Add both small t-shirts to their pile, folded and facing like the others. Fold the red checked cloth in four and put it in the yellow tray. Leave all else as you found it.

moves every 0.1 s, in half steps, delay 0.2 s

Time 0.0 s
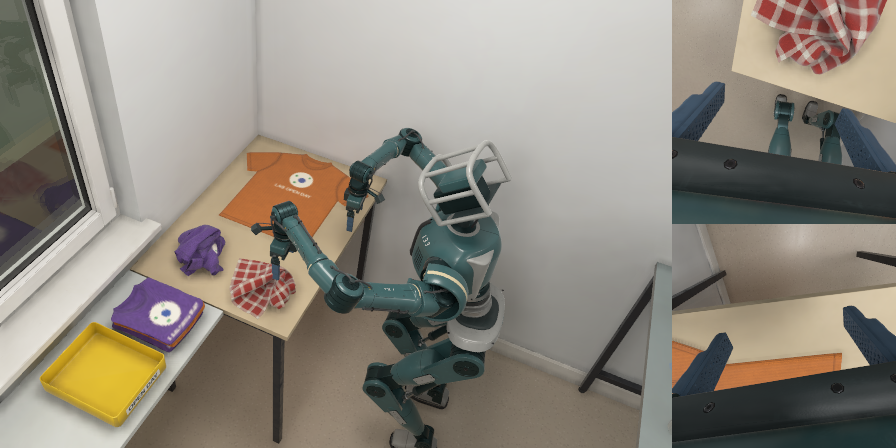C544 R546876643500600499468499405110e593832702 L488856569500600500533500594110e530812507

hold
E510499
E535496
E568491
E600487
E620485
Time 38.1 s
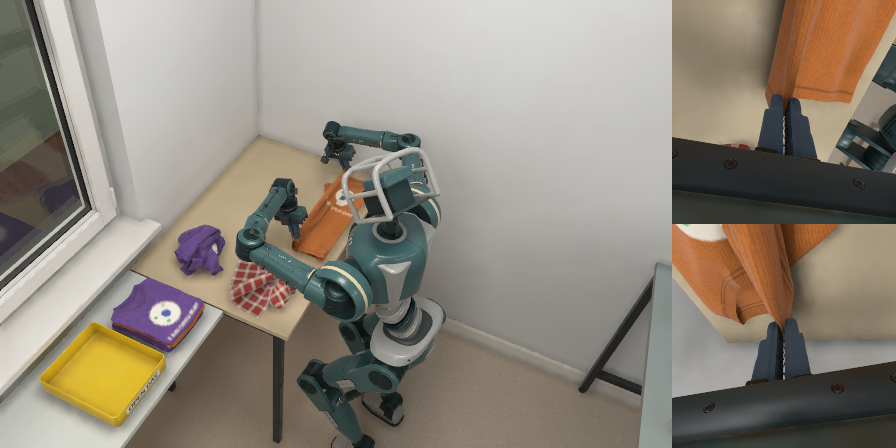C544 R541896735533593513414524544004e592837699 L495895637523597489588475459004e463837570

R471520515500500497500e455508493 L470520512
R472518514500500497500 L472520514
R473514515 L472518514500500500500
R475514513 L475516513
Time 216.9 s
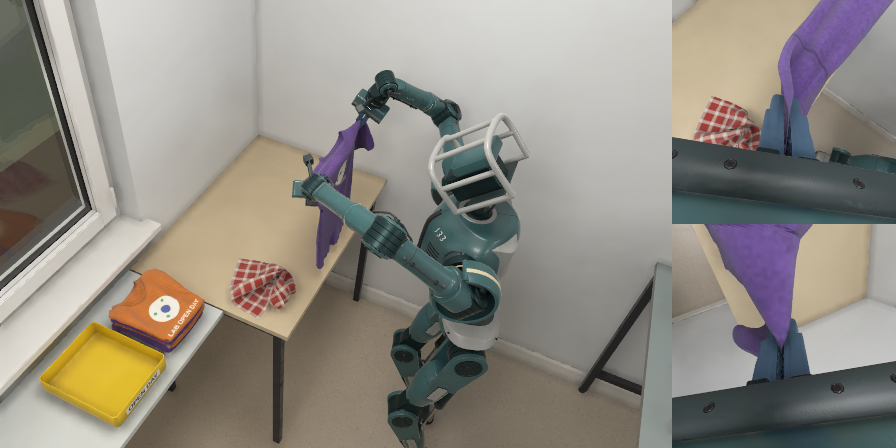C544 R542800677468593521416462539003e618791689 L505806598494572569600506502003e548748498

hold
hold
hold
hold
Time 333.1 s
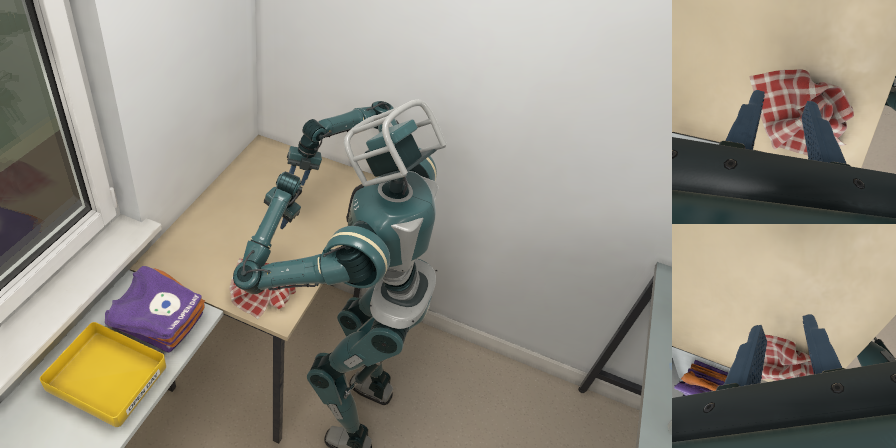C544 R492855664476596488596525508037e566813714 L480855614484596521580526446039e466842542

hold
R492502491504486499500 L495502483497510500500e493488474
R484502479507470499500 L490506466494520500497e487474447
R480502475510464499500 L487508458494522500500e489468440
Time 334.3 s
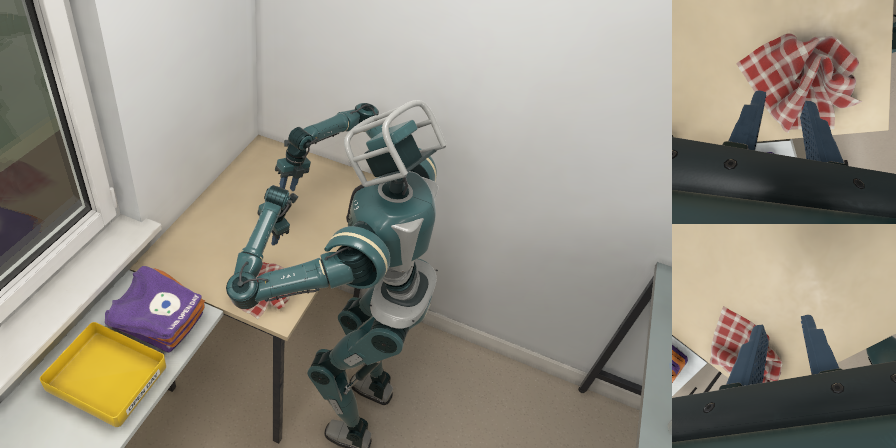C544 R485857654483598491580519558034e550813708 L475859598490598517558520421036e464829519

R480508478510464499500 L492512470493524501500
R479508476510464499500 L493512471493524498500
R479510476510466499500 L493512474493522498500
R477510478507466499500 L493512474494520500500
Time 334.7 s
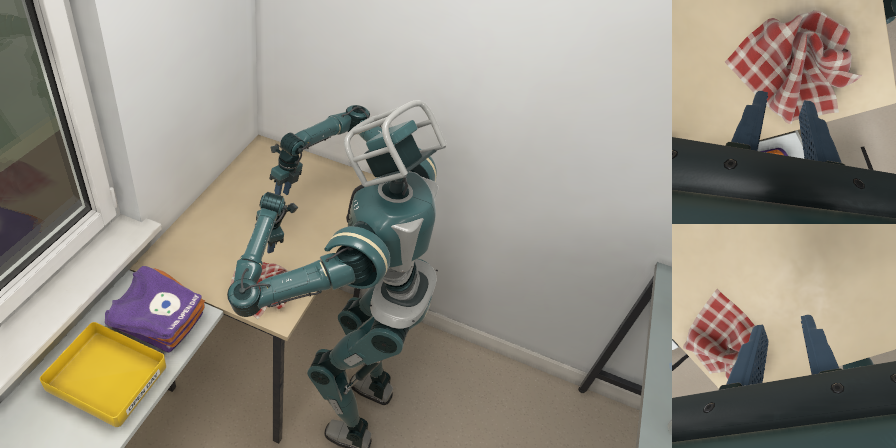C544 R480859649486599494562513578034e543812704 L473861591492599514543516411033e465828511

R477512478504464496500 L494514476496518498500
R476512476504464496500 L494514476496518498500
R476514476503464497500 L494516476494518500500
R474516477503464497500 L496516477494518500500
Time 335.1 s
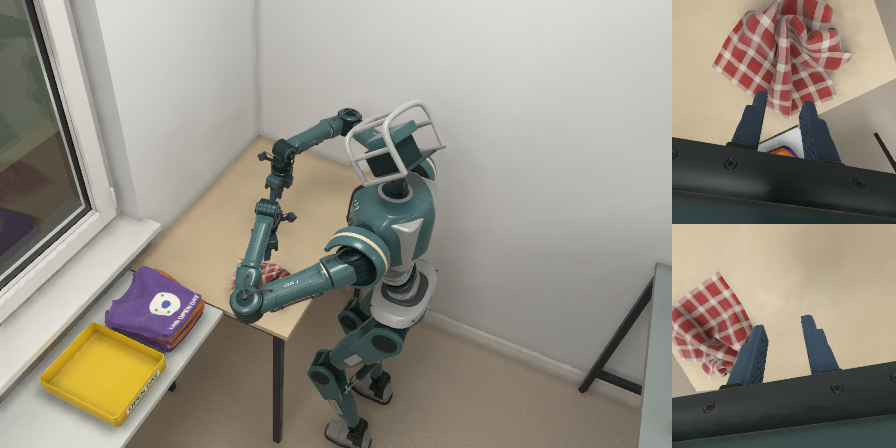C544 R475861644489599496539508592034e536813698 L472864585495599511528512405033e467828506

R473516476503464497500 L497516479496518498500
R473516476503464497500 L497518479496518498500
R473518476504464496500 L495518480494518500500
R473520479504464496500 L495518480494518500500
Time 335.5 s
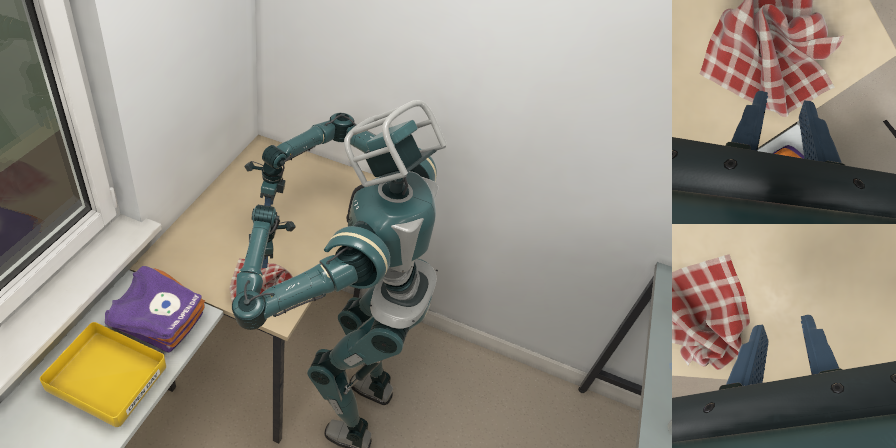C544 R471864639492600496516505599034e529814692 L471867581497600508517509402033e469828502

R474520477503464497500 L495520480496518498500
R476520479503464497500 L497520481496518498500
R476520479503464497500 L497520484496518498500
R477522480503464497500 L497520484494518500500
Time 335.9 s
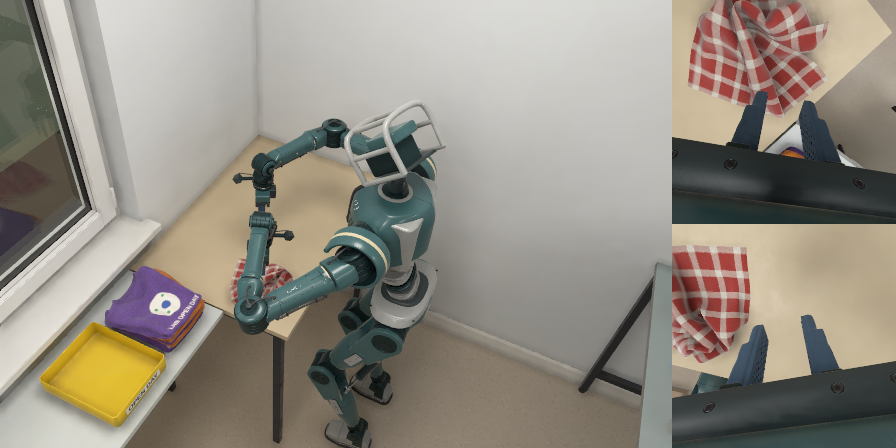C544 R465868634496600497489502599034e523815685 L470871576499600505503505400033e471829499

R480522481503464497500 L497520484496516501500
R484522482503464497500 L498520486497516500500
R485522484503464497500 L498520486497518500500
R485522484501464499500 L499520487499516499500
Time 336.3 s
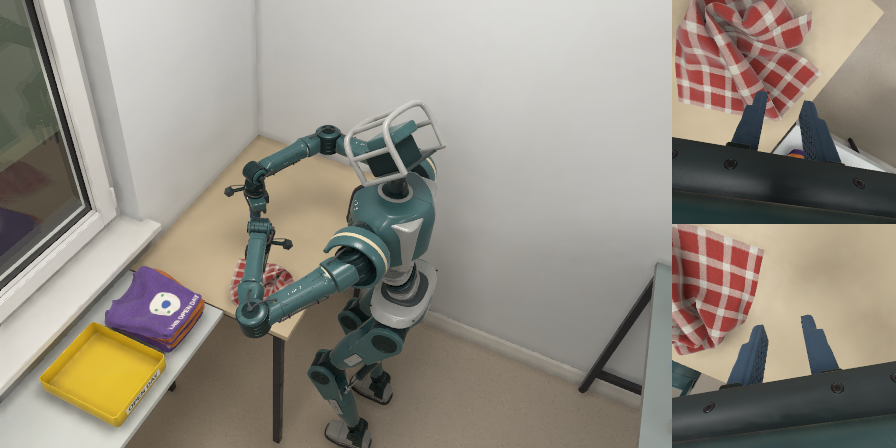C544 R459873629499600499459501591034e518817677 L469876572500600501488501401033e472830497

R487522485500464500500 L499522487500514500500
R487524485500464500500 L496522487500514500500
R487526485501464501500 L498522489500516500500
R489528485501464501500 L498524489500516500500
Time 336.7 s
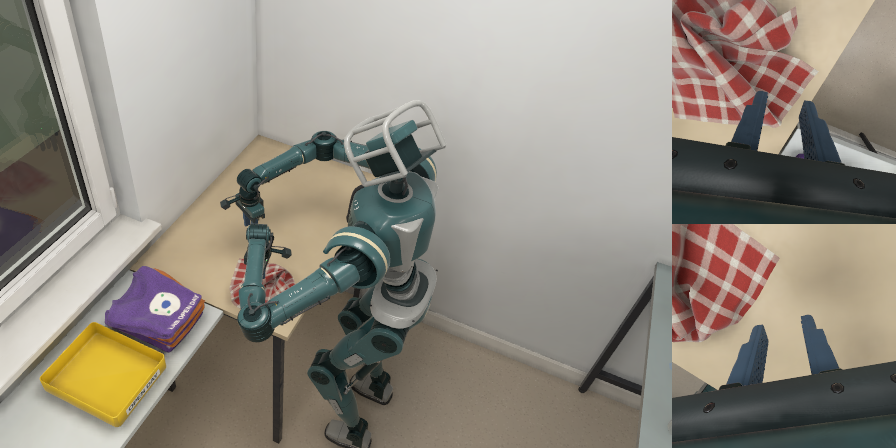C544 R456878625501600500436501577034e516819672 L469880569500600500476500403033e474830494

R491528487500464500500 L499524490500516500500
R489528488500464500500 L499524490500514500500
R489528488500464500500 L498524491500514500500
R492530488500464500500 L498526491500514500500
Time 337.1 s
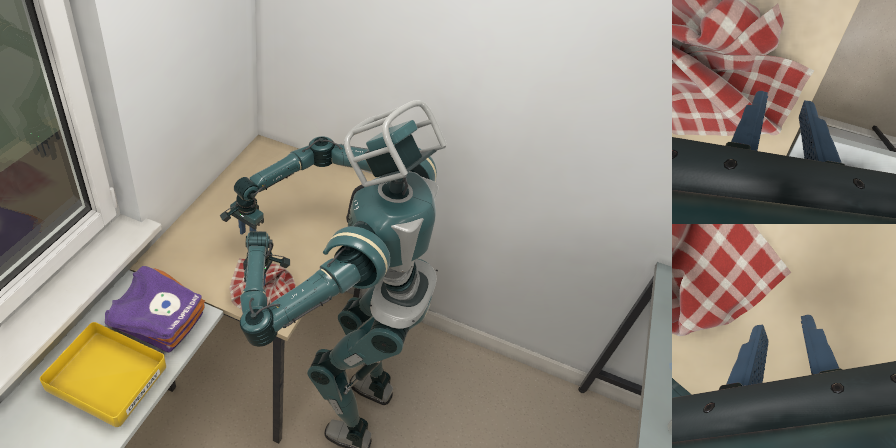C544 R454883622500600500419500559034e514822667 L468885567500600500466500406033e476831492

R492530488500462500500 L498526491500514500500
R493530490500462500500 L499526493500516500500
R495528491500466500500 L500524494500514500500
R496518496500480500500 L500514494500508500500
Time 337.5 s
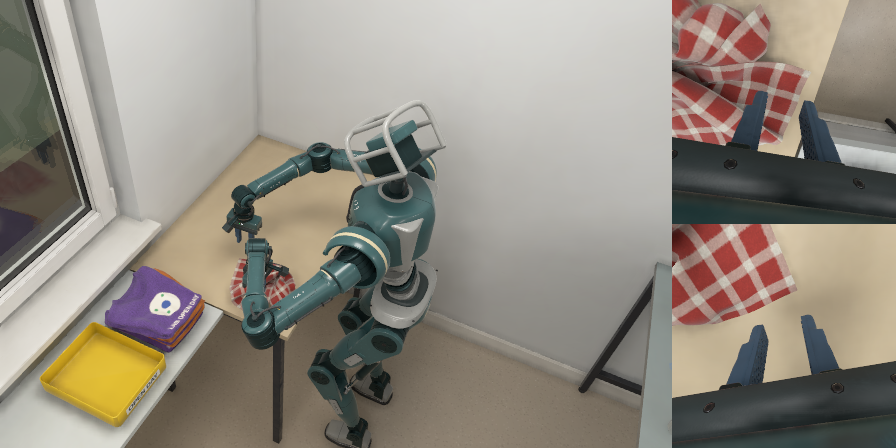C544 R452891619500600500405500531034e513825663 L468891565500600500455500411033e477832490

R499506499 L500504497
hold
hold
R500518494 L500518500
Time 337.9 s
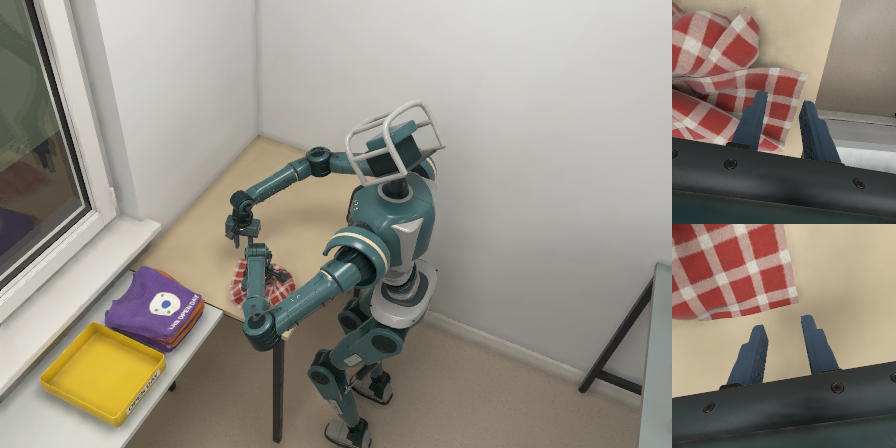C544 R451894618500600500401500515034e512827660 L468894564500600500449500414033e478833490

R501536489 L501536499
R501542486 L500544497
R501540489500502500500 L499542496501500501500
R501542489 L502542496
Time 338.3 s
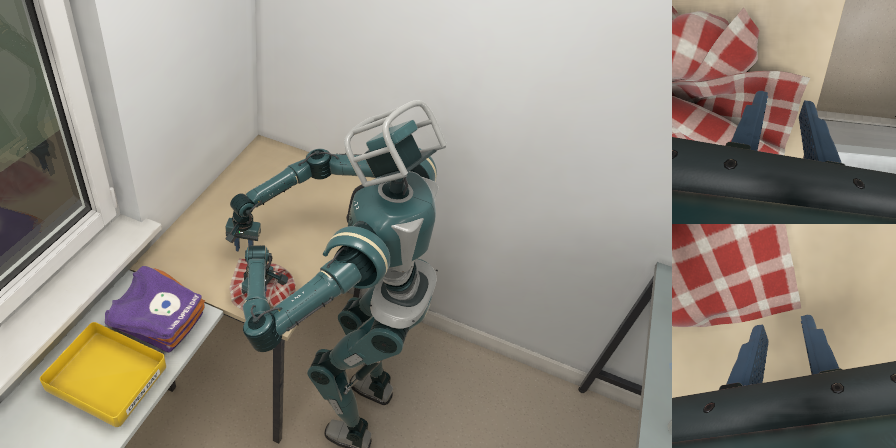C544 R451897617500600500401500516034e512829658 L468897564500600500449500414033e479834490

R501538489 L502538496
R502524493 L501524499
R500508497 L500508500
R500500500499502501500
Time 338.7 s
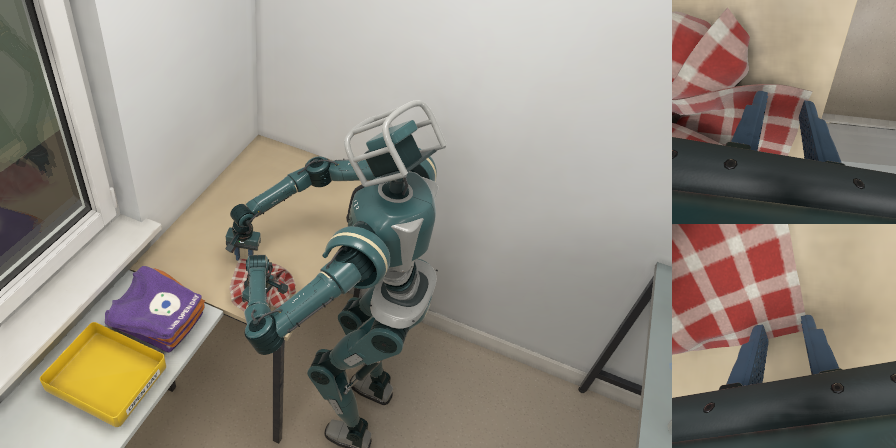C544 R451906615501600500401501517034e513834654 L468906563500600500449500414033e480837490

hold
hold
hold
hold
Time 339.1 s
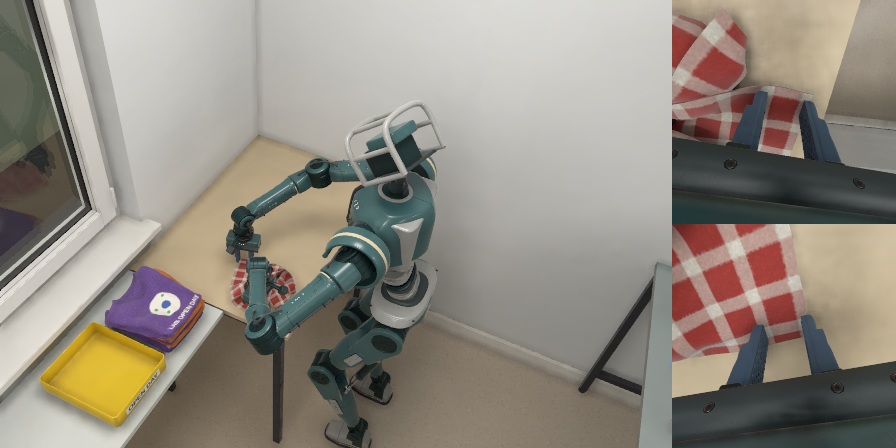C544 R451908614500600500402500517034e513834654 L468908563500600500449500414033e480838490

R499500499
L499498499
hold
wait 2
L500502500
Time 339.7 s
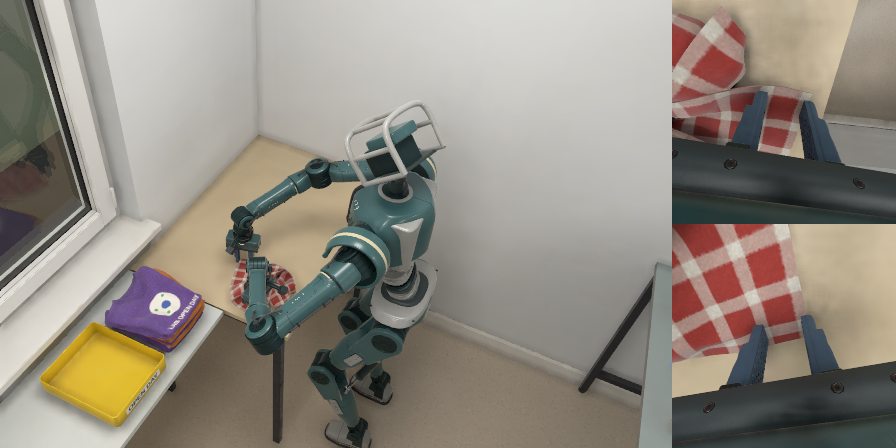C544 R451908614500600499402500517034e513834654 L468908563500600500449500414033e480837490

R500504500 L500504500
R500506500 L501506499
R500506500 L500506500
R500506500500500500497 L500506500
R500508500500500500508 L500506500
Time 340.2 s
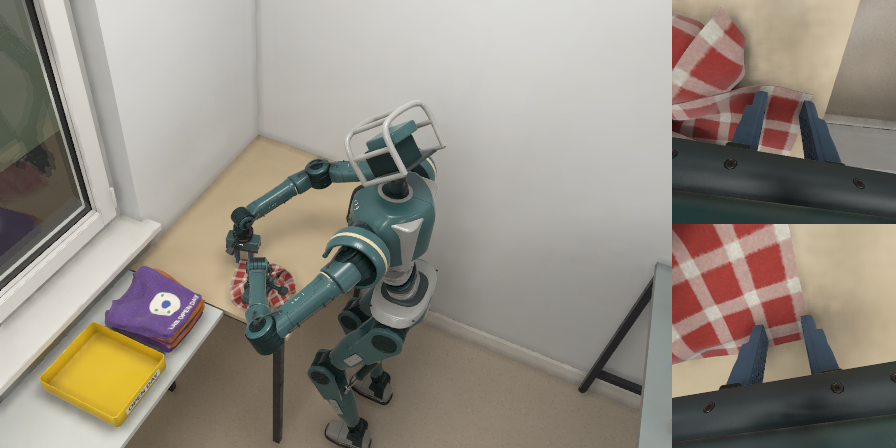C544 R451909614500600499402500517034e513835654 L468909563500600500449500414033e480838490

R500508500500500500492 L500506500500502500494
L500506500
R500508500500500500490 L500506500500500500500
hold
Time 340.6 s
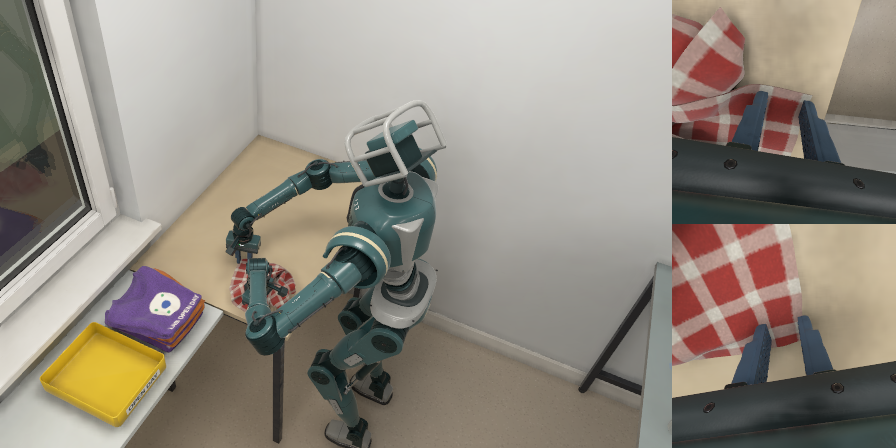C544 R451909614500600499402500517027e513835653 L468909563500600500448500414028e480838490

R501508501501500501505 L499506499500500500495
hold
hold
R500506503
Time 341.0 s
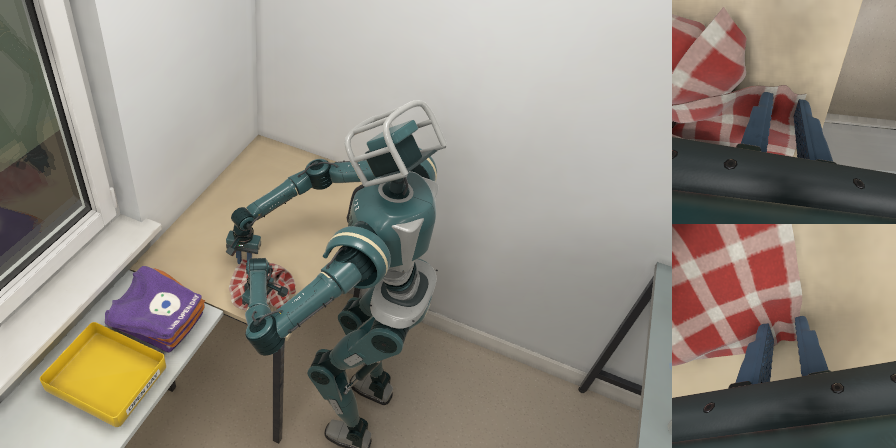C544 R451909614499600500402499517023e513835653 L468909563499600501448500414023e480838490

L500504497
hold
R501508501
L500506500
R501506501
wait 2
R499508501
hold
R501508501500500500497 L499504499
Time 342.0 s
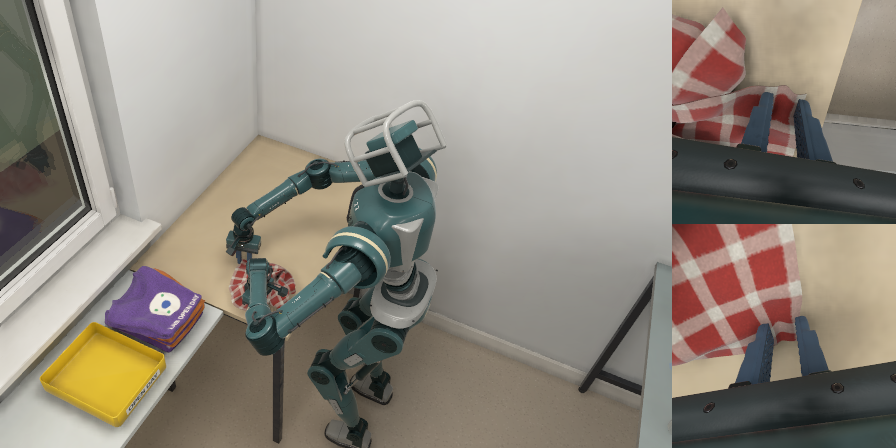C544 R451909614499600500402499517024e513835654 L468909563499600501448500414023e480838490

R501506501500500500496
L500506500
R499508501500500500503
hold
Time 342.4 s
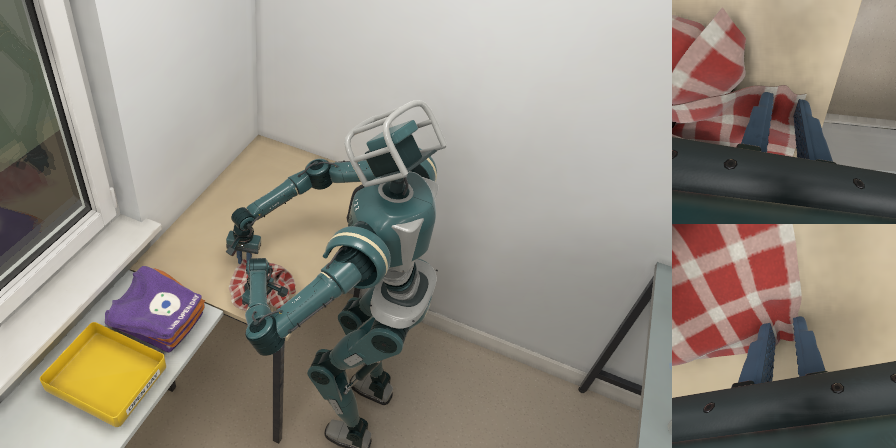C544 R451909614499600500402500517020e513835653 L468909563499600501448500414023e480838490

R500506503500500500496 L500506500499500499495
R501506501
hold
R499508501
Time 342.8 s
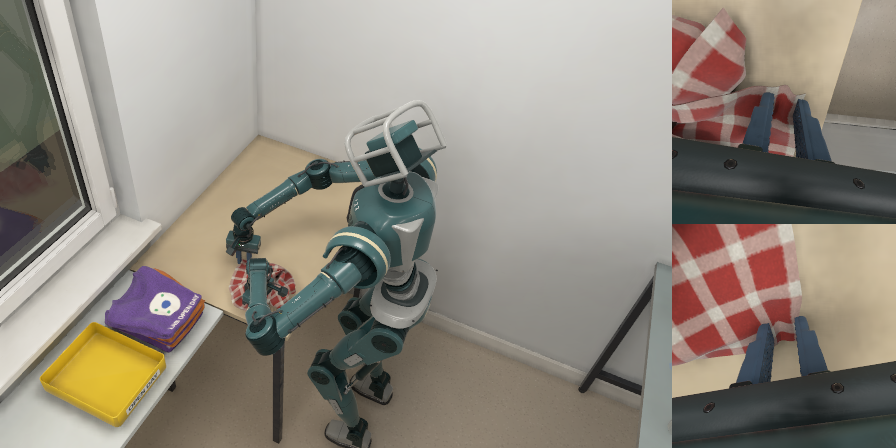C544 R451909614499600500402500517023e513835653 L468909563499600501448500414021e480838490

R499508501501500499494 L499504499500500500494
hold
L499506499
R501506501
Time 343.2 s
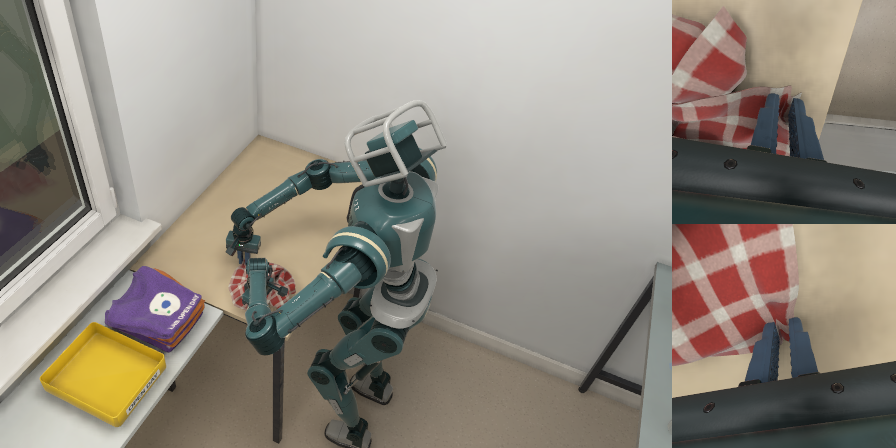C544 R451909614500600500402500517012e513835653 L468909563500600500448500414012e480838490

R501506501500500500494 L499506499500500500494
R500508500500500500494 L499506499500500500494
hold
hold
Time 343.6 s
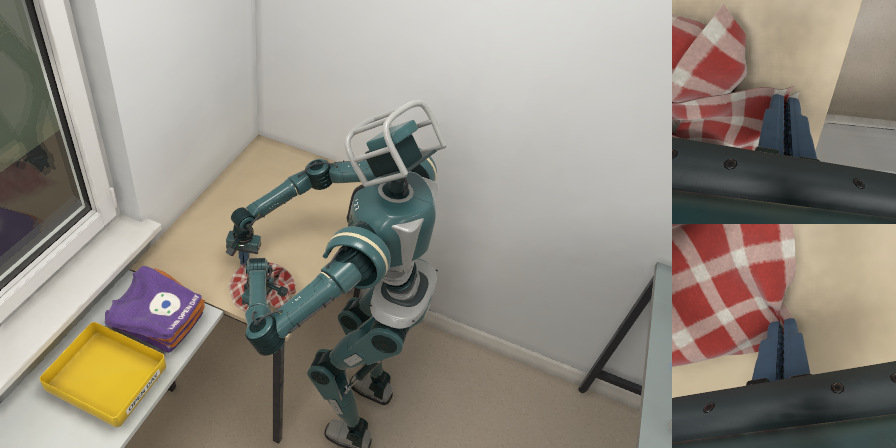C544 R451909614500600500401500517004e513835653 L468909563500600501448500414004e480838490

hold
R500506503
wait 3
R500508500 L501504499
hold
L499506499500500500495
hold
R500506503
hold
